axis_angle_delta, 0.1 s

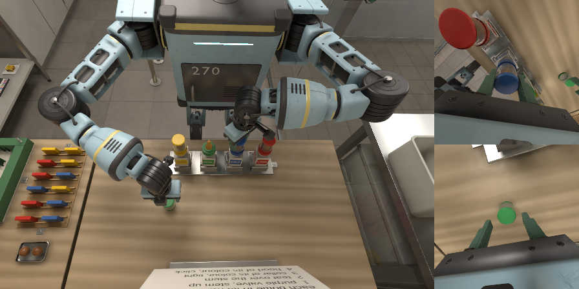R 460 -184 83, 0 0 -100, 0 100 0, 64. L 300 60 186, 1 0 -100, 64 -76 0, 44. Base. Camera 678 -50 863, -48 5 -88, 2 100 4

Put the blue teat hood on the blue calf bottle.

right position: 0.1 0.0 0.0; rotation: 0.00 1.00 -0.07 0.1
left position: 0.0 0.0 -1.3; rotation: 0.31 0.95 -0.06 0.4; gripper: 3.4
base: 0.0 0.0 0.0
